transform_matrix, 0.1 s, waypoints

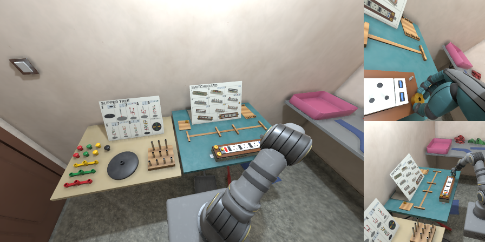R 359 -456 70, 1 1 -100, 64 -77 0, 16, tips 12 24 104, 21 53 105, 4 53 105. Base. Head -10 44. Camera 21 143 695, 71 -12 -69, -17 -98 0
matrix: 0.767 0.642 0.005 0.359 0.642 -0.767 0.005 -0.456 0.007 -0.001 -1.000 0.070; gripper: 0.016; thumb: 0.012 0.024 0.104; index: 0.021 0.053 0.105; middle: 0.004 0.053 0.105
base: 0.000 0.000 0.000
head: -0.173 0.766

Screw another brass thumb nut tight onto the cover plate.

matrix: 0.809 0.588 -0.001 0.358 0.588 -0.809 -0.001 -0.456 -0.001 0.000 -1.000 0.069; gripper: 0.002; thumb: 0.015 0.039 0.100; index: 0.019 0.044 0.103; middle: 0.004 0.044 0.101
base: 0.000 0.001 0.000
head: -0.164 0.770
